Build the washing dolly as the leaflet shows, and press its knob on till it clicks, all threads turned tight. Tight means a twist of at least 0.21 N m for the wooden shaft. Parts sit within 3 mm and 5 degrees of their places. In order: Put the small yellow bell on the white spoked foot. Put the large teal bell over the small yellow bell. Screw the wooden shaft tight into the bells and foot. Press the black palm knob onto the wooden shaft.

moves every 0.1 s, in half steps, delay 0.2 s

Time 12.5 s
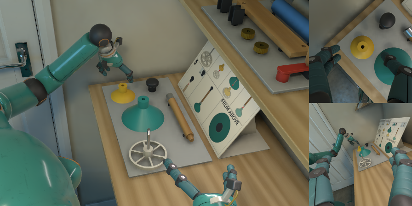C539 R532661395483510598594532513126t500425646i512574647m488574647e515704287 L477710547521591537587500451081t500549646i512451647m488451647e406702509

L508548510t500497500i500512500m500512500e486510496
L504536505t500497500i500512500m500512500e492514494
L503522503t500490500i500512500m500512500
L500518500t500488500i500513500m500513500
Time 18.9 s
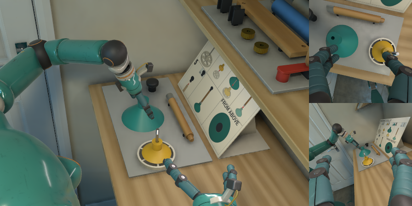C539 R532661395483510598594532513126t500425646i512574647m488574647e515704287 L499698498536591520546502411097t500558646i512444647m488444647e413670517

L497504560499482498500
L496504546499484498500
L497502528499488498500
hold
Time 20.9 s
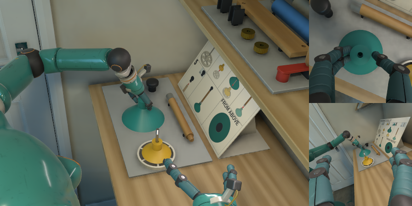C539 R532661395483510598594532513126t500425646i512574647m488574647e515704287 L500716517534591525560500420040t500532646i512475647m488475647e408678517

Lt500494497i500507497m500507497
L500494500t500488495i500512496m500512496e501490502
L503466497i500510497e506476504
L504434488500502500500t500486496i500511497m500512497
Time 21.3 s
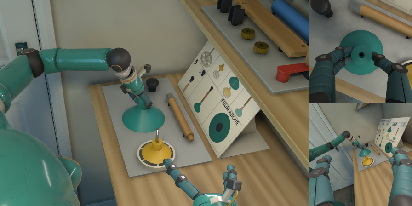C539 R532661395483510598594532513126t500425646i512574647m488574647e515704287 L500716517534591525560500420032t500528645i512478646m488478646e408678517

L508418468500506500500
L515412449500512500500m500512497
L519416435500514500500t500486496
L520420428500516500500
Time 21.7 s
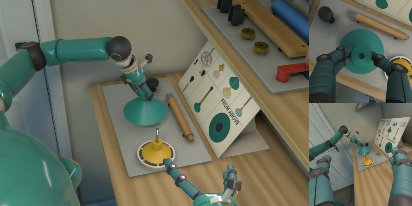C539 R532661395483510598594532513126t500425646i512574647m488574647e515704287 L502699511535591524556500417031t500527645i512480646m488479646e413670518

L522432419498518501500
L524446412498520501500e554470484
L526464407500520500500e553472482
L526480407500520500500e545466483
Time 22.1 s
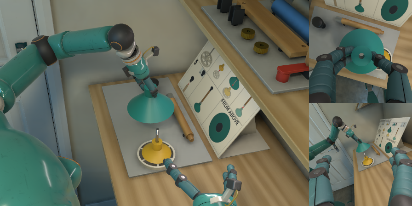C539 R532661395483510598594532513126t500425646i512574647m488574647e515704287 L506685493538591519545500411031t500527645i512480646m488479646e424664515

L522492419500518500500e539474483
L518496433500516500500e533486485
L513500449498512501500
L511500463497508499500
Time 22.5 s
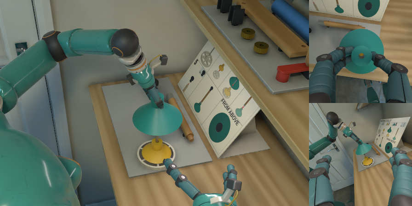C539 R532661395483510598594532513126t500425646i512574647m488574647e515704287 L510682477540591515534501406031t500527645i512480646m488479646e431659512

L506500481
L502500493500502500500
hold
hold
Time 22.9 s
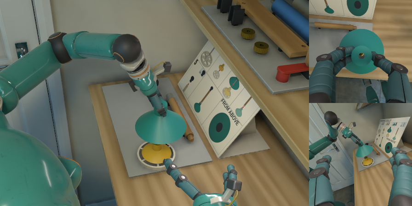C539 R532661395483510598594532513126t500425646i512574647m488574647e515704287 L512682470540591512529500404031t500527645i512480646m488479646e436659510

L497518503499500503500
L494540506499500504500
L494556506500500506500
L493562504
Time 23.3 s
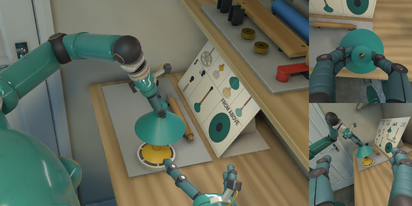C539 R532661395483510598594532513126t500425646i512574647m488574647e515704287 L511685471539591512528500404031t500527645i512480646m488479646e436659510

L496568501499500503500
L496568501501500502500
L498562501
L498556501
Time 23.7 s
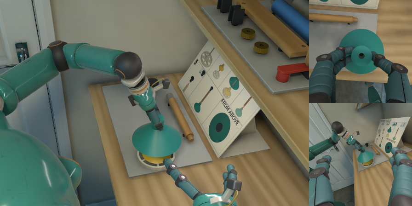C539 R532661395483510598594532513126t500425646i512574647m488574647e515704287 L510700472536592512529501404031t500527645i512480646m488479646e433669511

L500544500
L500534500
L498524501
L498518501
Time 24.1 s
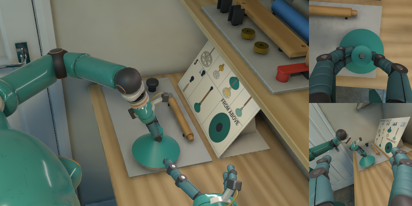C539 R532661395483510598594532513126t500425646i512574647m488574647e515704287 L510709472536592512529501404031t500527645i512480646m488479646e432674511

L500510500
hold
hold
hold
L498504501t500493498i500505499m500506498
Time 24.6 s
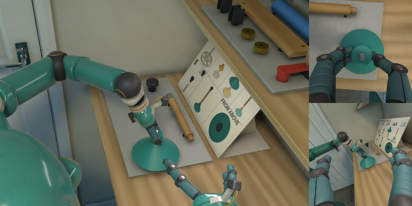C539 R532661395483510598594532513126t500425646i512574647m488574647e515704287 L510712472537592512529501404031t500527645i512480646m488479646e431676511

L498506501t500501500i500501500m500501500
Lt500502500i500499500m500499500
L500502500t500502500i500497500m500497500e501492502
L497472499t500503500i500496500m500496500
L496436501t500508500i500488500m500489500
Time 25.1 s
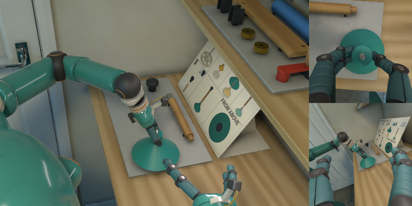C539 R533661395483510598594532513126t500425646i512574647m488574647e515704287 L510713472536592512529501404035t500530645i512478646m488477646e431676511

L502422518501500502500t500516501i500481501m500481501
L511436541503502508500t500522501i500475501m500475501
L522474566511520513500i500479500m500480500
L530512585518542517500t500509500
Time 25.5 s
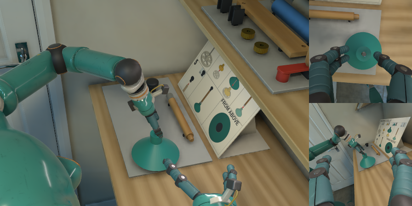C539 R532661395483510598594532513126t500425646i512574647m488574647e515704287 L511699476534593513528503404068t500545646i512460647m488459647e432667511

L533530592522556522500
L533532592525564523500m500497500
L532530591525570523500
L532530591523574526500m500499500
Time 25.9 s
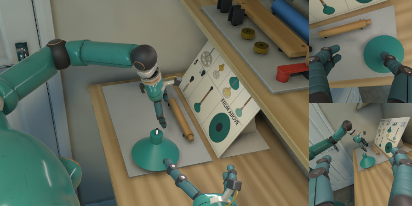C539 R532661395483510598594532513126t500425646i512574647m488574647e515704287 L517703492527595515496517402089t500554646i512448646m488448647e433666511

L532530591521576527500
L530528585520576527500
L526524572517574526500
L521520556514572523500e531488479
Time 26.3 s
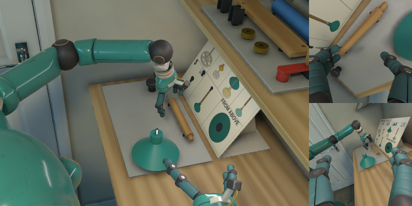C539 R532661395483510598594532513126t500425646i512574647m488574647e515704287 L524709512519596519442526423089t500554646i512447646m488447647e438664509

L516514541513566519500
L511508532511556515500
L506508517506534511500
hold
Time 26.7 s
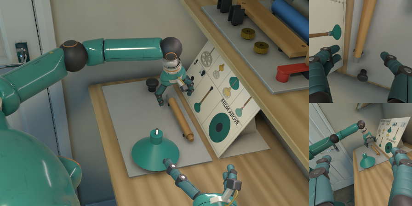C539 R532661395483510598594532513126t500425646i512574647m488574647e515704287 L529714524514597522407520468089t500554646i512447646m488447647e446662504

hold
hold
L504518494t500496500i500505500m500504500
L511536490502500499500t500488500i500513500m500512500
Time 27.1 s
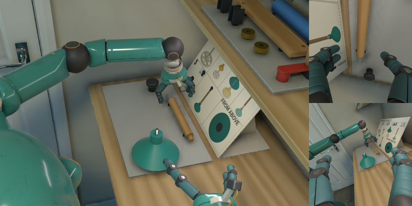C539 R532661395483510598594532513126t500425646i512574647m488574647e515704287 L529714524513597522405519473089t500554646i512447646m488447647e447662503

L513550489
L510550492i500512500m500512500
L506546498t500496500i500512500m500512500
L503538503t500496500i500512500m500512500
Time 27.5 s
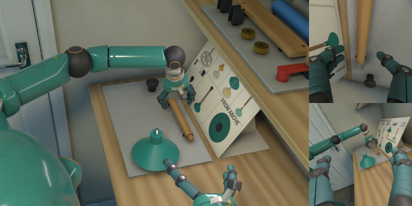C539 R533661395483510598594532513126t500425646i512574647m488574647e515704287 L531723522513597522406519473066t500543646i512460646m488459647e449667501

L503526503500502500500t500494500i500512500m500512500
L503516501t500489500i500512500m500512500
Lt500488500i500512500m500513500
L500506500t500488500i500505500m500506500
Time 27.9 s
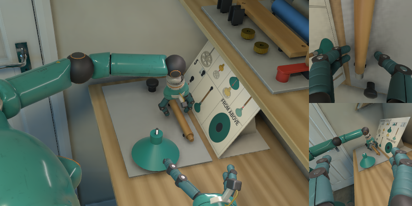C539 R532661395483510598594532513126t500425646i512574647m488574647e515704287 L532729523513597522405519474050t500538646i512472647m488471647e449670500

Lt500487500i500505500m500506500
Lt500497499i500502499m500503499
Lt500492496i500509497m500509497
Lt500484493i500515494m500516494
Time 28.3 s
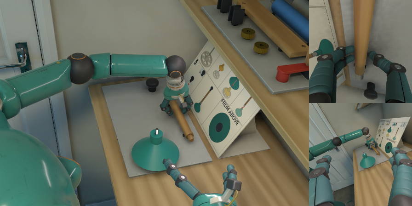C539 R532661395483510598594532513126t500425646i512574647m488574647e515704287 L532729523513597522405519474028t500525646i512480647m488480647e450670500

Lt500478490i500520492m500520492
R499498503499500490500t500506500i500494500m500494500 L497490499m500519492
R498492507494498464500t500512500i500488500m500488500 L497460497497500499500t500478490i500521492m500521491
R498484513492496437500t500511500i500489500m500489500 L496430493492498496500t500478491m500521492
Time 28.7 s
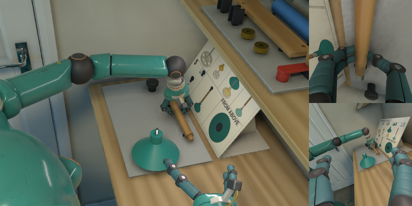C539 R533661395483510598594532513126t500425646i512573647m488573647e515704287 L532730523514597522405519474022t500521643i512483645m488483646e450671500

R497482518489492422500t500509499i500490499m500490499 L490414482482496491500
R498482520487488416500t500507500i500489500m500489500 L486418471472496486500e465466528
R498480520486484412500t500506500i500489500m500489500 L482430464465494484500e456476531
R499480521483478409500t500506500i500488500m500488500 L479442461461494483500
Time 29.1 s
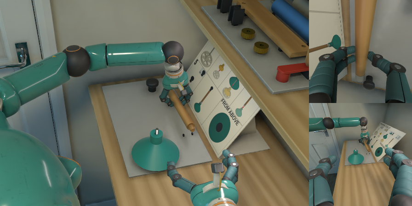C539 R532657399488526596596479518099t500440646i512557647m488557647e525694290 L530713519519598511407521470021t500522644i512484646m488484646e444664504

R499480521480474408500t500507500i500489500m500489500 L478450459458494482500
R499476521478468406500t500507500i500489500m500489500 L479448461458494482500
R499478521476460407500t500508500i500488500m500488500 L478448459458494482500
R497478522475456411500t500509500i500490500m500490500e515382512 L481450460461496483500
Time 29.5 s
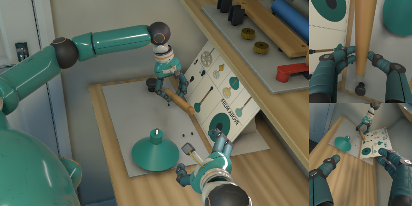C539 R532653403496546589556428540078t500448646i512543647m488543647e535675294 L526701510531594484411522459021t500522644i512484646m488484646e434663511

R498482520479460423500t500509500i500495500m500495500e498386507 L484458465468496485500
R497484516481462435500t500509500i500497500m500497500 L486466471473496488500
R498488513482464445500t500510500i500498500m500498500e462380494 L487472475475496489500
R499488509485470461500t500504499i500494499m500494499e427362478 L491476480480498492500
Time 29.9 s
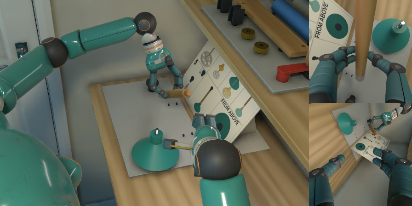C539 R532650407503562579494422562059t500459646i512535647m488535647e535650296 L522691502541583463415520451021t500522644i512484646m488484646e426666514

R502490506489478472500t500516497i500486497m500486497 L491480486485498494500
R500494506489482474500t500505499i500497499m500497499 L492484488487498494500
R501494508491480473500t500500501i500504501m500504501 L494486487487498494500
R501494508490480476500 L496488489488498496500
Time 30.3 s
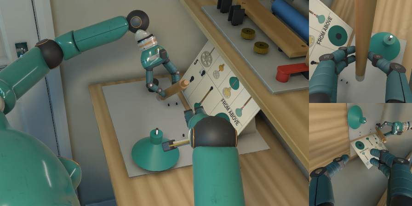C539 R531648409506569573464434566037t500471644i512525645m488525645e520625294 L520686498546576454417519447021t500522644i512484646m488484646e423668515

R500492506491480478500t500496501i500505501m500505501 L496486489488500496500
R499490509486472469500 L492480482483498493500
R499486515477452449500 L486474469473496488500
R499480521466434435500 L480472458465494482500
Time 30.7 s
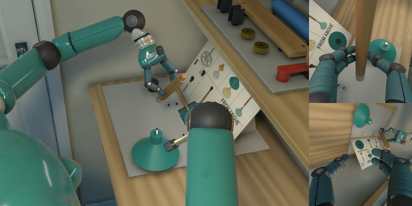C539 R532646411508573567441449562049t500466646i512532647m488532647e516616298 L518683495550569447418516445021t500522644i512484646m488484646e420671516

R497480524461426433500e497452566 L476480453460494482500
R497480522460424437500e509468566 L476486451461496483500
R500482519462422443500e514480561 L477496449463496483500
R501484516462420449500e512486557 L479504448465496484500
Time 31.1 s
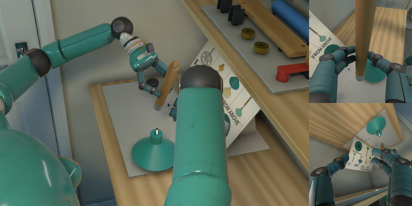C539 R531642415516584551404501527050t500466646i512533647m488533647e514606312 L513677485559545433422509438021t500522644i512484646m488484646e410680516

R499486515465422457500e511490553 L482504458470496487500
R498486513466424461500e505488547 L485502467475496489500e469538489
R499490511469426464500 L487504475482498491500
R499492511473428469500 L492502482487500494500
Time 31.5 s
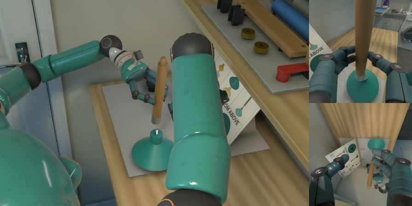C539 R531639418520591537412534467050t500466646i512533647m488533647e517603323 L509677476565523427425502434021t500522644i512484646m488484646e401692514

R499494509474432473500e510502530
R500494506479444480500e513506525
R501498504488470489500
hold
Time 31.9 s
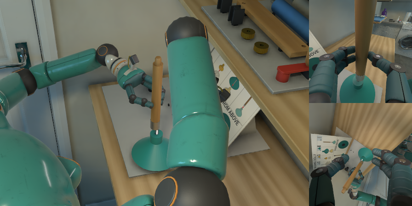C539 R531638420523592531443538427050t500466646i512533647m488533647e517602329 L508677473565517426425500434021t500522644i512484646m488484646e400695513

hold
hold
L502500499
L506500500
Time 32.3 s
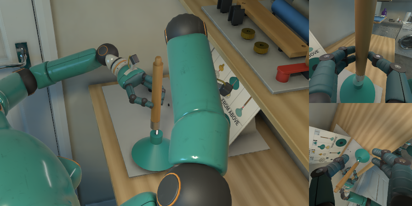C539 R531638420523593529450537422050t500466646i512533647m488533647e518602330 L508677473565517426425500434021t500522644i512484646m488484646e400695513

L509498501502500499500
L507502502
L503508501
L500510500
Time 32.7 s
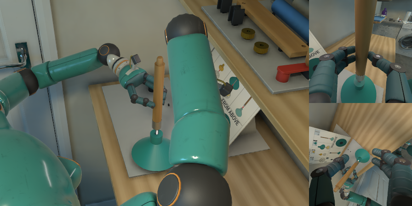C539 R531638420523593529450537422050t500466646i512533647m488533647e518602330 L510677474565518426425501434021t500522644i512484646m488484646e401695513

L500510500
L500510500
L498510501
L498508501
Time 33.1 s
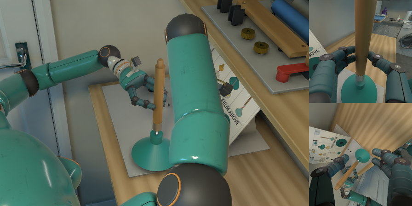C539 R531638420523593529450537422050t500466646i512533647m488533647e518602330 L510679474565518426425501434021t500522644i512484646m488484646e401696513

L500508500
L500510500
L500510500
L500510500
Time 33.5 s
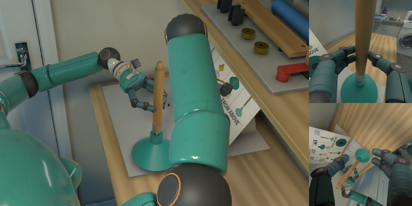C539 R531638420523593529450537422050t500466646i512533647m488533647e518602330 L510682474565518427425501434021t500522644i512484646m488484646e401697512

L499508498
L499506498
L498504501500500500500
R500500500
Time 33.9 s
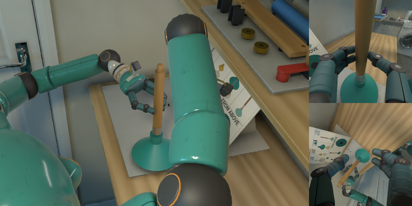C539 R531638420523593529450537422050t500466646i512533647m488533647e518602330 L510683474566517427425501433021t500522644i512484646m488484646e400698512

hold
E499498
E489485
E474463
E461445
E461446
hold
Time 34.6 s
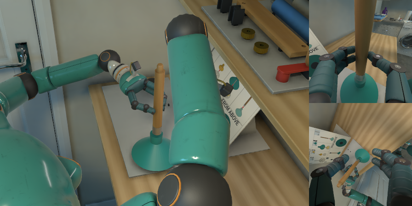C539 R531638420523593529450537422050t500466646i512533647m488533647e518602330 L510683474566517427425501433021t500522644i512484646m488484646e400698512

hold
hold
hold
hold
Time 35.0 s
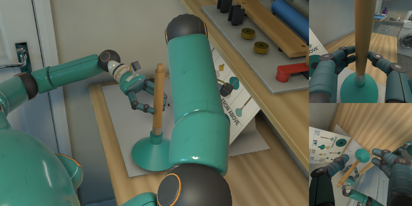C539 R531638420523593529450537422050t500466646i512533647m488533647e518602330 L510683474566517427425501433021t500522644i512484646m488484646e400698512

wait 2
R501524486521520514500t500494500i500507500m500507500 L500506500t500486495i500513495m500513495
R504552469544542531500t500485500i500515500m500515500 Lt500498499i500502499m500502499
R507572453556552545500t500481500i500519500m500519500 L499508498t500501500i500499500m500499500
R505580450559552555500 L496504502t500502500i500498500m500498500
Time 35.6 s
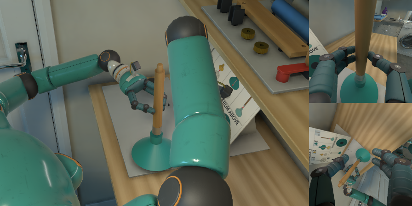C539 R531641418520591537440541432056t500463646i512536647m488536647e521608320 L510683474566517427425501434022t500523644i512483646m488483646e401698512

R503584451559552564500 L481484519t500503500i500497500m500497500
R503584451557550572500 L466456539504500503500t500507500i500492500m500492500
R502584449552546583500e479662389 L463432540514500513500t500511501i500485500m500485500
R502586453547540593500e455654404 L471416531523498526500t500508501i500488500
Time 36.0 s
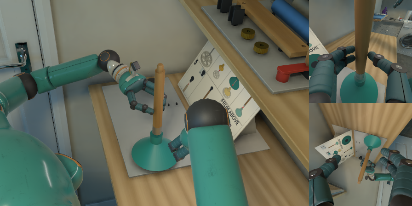C539 R532658409505572569406527478089t500446646i512552647m488552647e527638292 L507681477566518427425501434029t500526644i512480646m488480646e398696513

R500590466542534600500e446630429 L487412518521490548500i500492500
R497592486534526602500e462608459 L499422507512480564500
R492578515518518593500e495560498 L504430503506474562500
R489558542504510580500e532510526 L503438501503472555500e527440499
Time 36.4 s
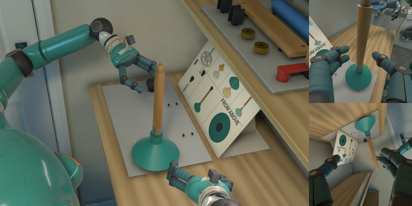C539 R532676401487541590408461504090t500446646i512553647m488553647e517667277 L502665482560544434429491430051t500534645i512467646m488467646e401669519

R488548554495508571500e550498541 L501444502502472551500e546410489
R486538555487508561500 L503450501503472548500
R487526552482508555500e552482549 L504452498505470543500
R490522553478508553500e551492552 L503460496505468538500
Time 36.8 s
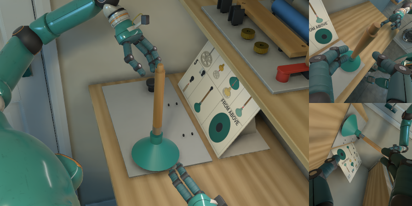C539 R529688410475526593446416509090t500446646i512553647m488553647e526668284 L502653482548569447453469417051t500535645i512466646m488466646e411650517

R487520557477510551500e548506556 L503456496506466537500
R485520560476510552500e548514560 L504458495507464539500
R485520560473510555500e547520566 L506458494509462538500
R486520562471512556500e543522572 L509458491511458537500
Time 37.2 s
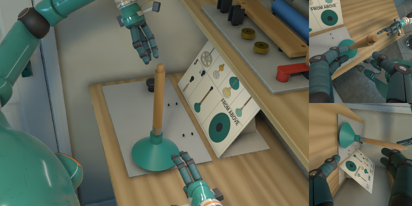C539 R527693422470529591483405525090t500446646i512553647m488553647e537669296 L503644482536584460484464408051t500535645i512466646m488466646e421636512

R482522571469514560500 L516468483514452538500e552426445
R482524580464516565500 L523482474517448541500e549416431
R480526586460518569500 L527490470520442537500e547416423
R479526593456520574500 L529494469520438533500
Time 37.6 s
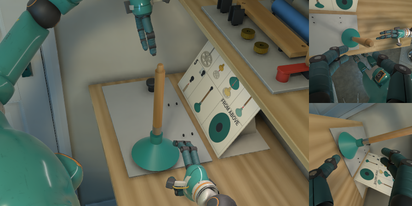C539 R523698436464533587527414544090t500446646i512553647m488553647e547672314 L505638479520596478525474407051t500535645i512466646m488466646e432620500

R479528588455524572500 L528502471516440525500
R482526573456524569500 L523506479514444517500
R487514557459526563500 L513498486511460508500
R489512542461526559500e507486535 L503498494506482503500e490454460
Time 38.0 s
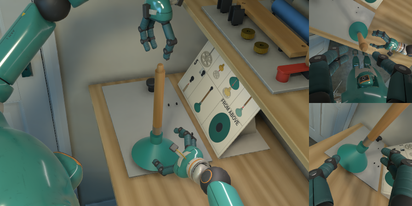C539 R519703453458538582566451557090t500446646i512553647m488553647e552672332 L510637474504600495563494422051t500535645i512466646m488466646e441612488

R494508526473518542500e506482537
R497502511487508518500e505486518 L498496501499498498500
hold
R503496501
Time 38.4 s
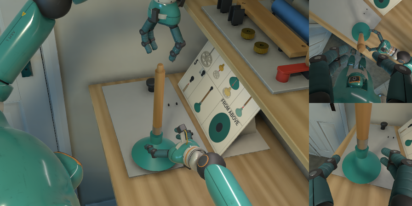C539 R517705463454540579586498551090t500446646i512553647m488553647e553669344 L511637472500600501576501435051t500535645i512466646m488466646e442606480

Rt500502500i500499500m500499500 Li500501500m500501500
R495506507t500511500i500491500m500491500 L497522495t500496500i500505500m500505500
R488512520t500513500i500488500m500488500 L497552490
R487518530i500488500m500488500 L499570494t500496500i500505500m500505500e485512526
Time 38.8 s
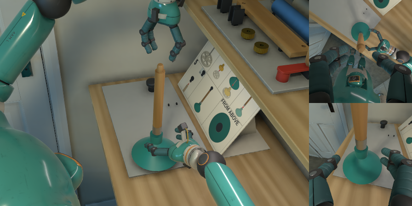C539 R517705463455541579587500550088t500447646i512552647m488552647e554669345 L511637472500600500576500435051t500535645i512467646m488466646e441607482

R486518533i500488500m500488500 L501570497t500496500i500504500m500505500
R486516528t500503500i500488500m500488500 L499558498t500499500i500501500m500501500
R487512523t500504500i500488500m500488500 L499546498t500491499i500507499m500507499
R492508515t500511500i500488500m500488500 L500528500t500498500i500502500m500501500
